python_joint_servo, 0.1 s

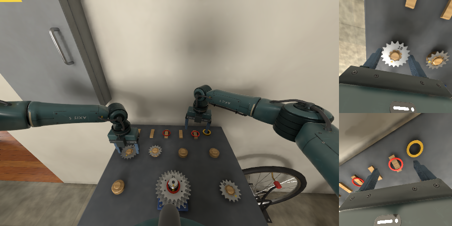R joints 86 22 -94 63 -90 83 -122, 582 -144 47, 0 0 -100, -29 -96 0, 94. L joints 98 41 -114 102 -88 70 -123, 458 186 28, 0 -1 -100, -4 -100 1, 73. Torso joints 416. Base. Head 0 35. Camera 117 0 481, 81 0 -58, 0 -100 0
right.servo_j([1.504, 0.382, -1.645, 1.099, -1.579, 1.450, -2.129])
right.gripper.move(0.094)
left.servo_j([1.705, 0.716, -1.988, 1.772, -1.530, 1.226, -2.151])
left.gripper.move(0.073)
torso.move(0.416)
base.move(0.000, 0.000, 0.000)
head.move(0.000, 0.619)

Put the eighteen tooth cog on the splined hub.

right.servo_j([1.504, 0.382, -1.645, 1.100, -1.579, 1.450, -2.128])
left.servo_j([1.723, 0.722, -1.977, 1.781, -1.515, 1.246, -2.144])
left.gripper.move(0.059)
head.move(-0.001, 0.619)
